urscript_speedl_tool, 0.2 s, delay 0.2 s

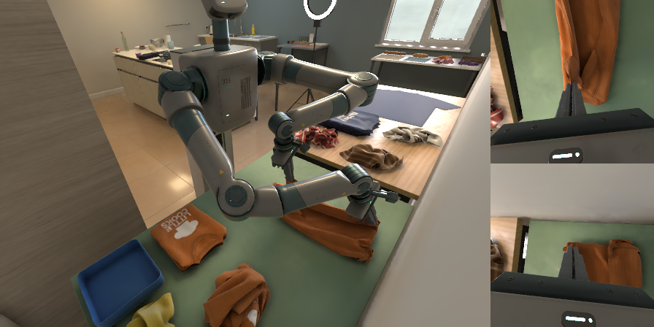R 424 632 535, 50 85 15, -61 47 -64, 2. L 159 572 712, 21 97 15, -57 24 -79, 3. Base. Camera 699, -2 57 82, 100 4 0

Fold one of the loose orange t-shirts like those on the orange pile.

speedl(in_tool([-0.006, -0.064, 0.021, -0.22, -0.01, -0.06]), a=5) # right
rq_move(255) # right
speedl(in_tool([0.004, -0.150, 0.026, -0.12, 0.00, 0.26]), a=5) # left
rq_move(255) # left
set_base([0.000, 0.000, 0.00])
